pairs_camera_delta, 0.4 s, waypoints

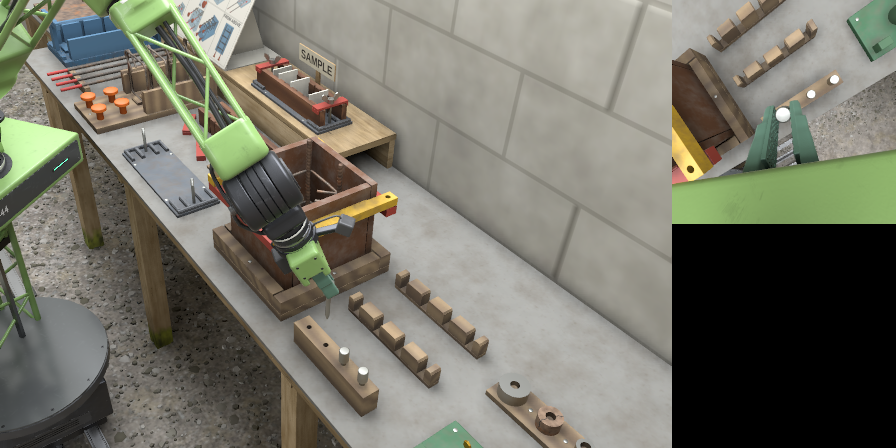R -7 109 1122, 40 65 65, 28 59 -76, 16. Base. Camera 950, 5 -79 -61

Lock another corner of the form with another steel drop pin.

position x=-12 y=-86 z=-34 rotation rx=+0.2 ry=-4.1 rz=-3.1 grip=-16 | base forward=+0 left=+0 turn_left=+0.0
